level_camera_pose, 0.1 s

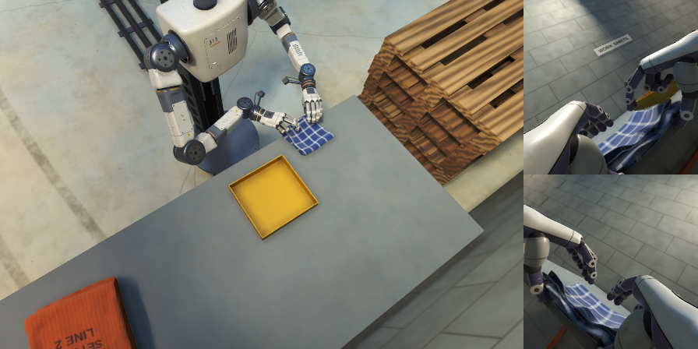R 147 1184 735, 69 64 -33, 58 -77 -28, 70, tips 15 4 124, 24 89 125, 7 89 125, -10 41 66, -21 39 59. L 227 1183 788, 6 64 -77, -5 77 64, 70, tips 15 -4 124, 21 -89 126, 4 -89 125, -12 -90 121, -27 -90 109. Base. Camera 2006, 2 91 40, 100 -2 0
R537796434569564467558423472070t500500500i500500500m500500500r500500500l500500500 L557796447506564423495577564070t500500500i500500500m500500500r500500500l500500500 B500500500

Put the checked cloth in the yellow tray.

R537795434569564467558423472070t500501500 L556795447506564423495577564070t500499500l500499499
